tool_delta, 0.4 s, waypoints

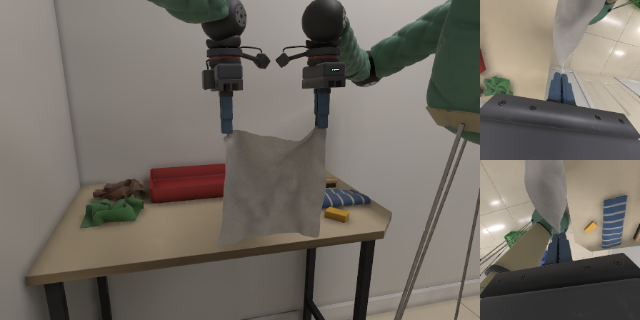R 176 124 721, 2 100 -9, -21 9 97, 2. L -27 126 676, 2 100 -9, 22 -9 -97, 2. Base. Camera 417, 0 28 96, 100 0 0

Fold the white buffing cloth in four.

R500499520499500500498 L496502520501500500498 B500500500
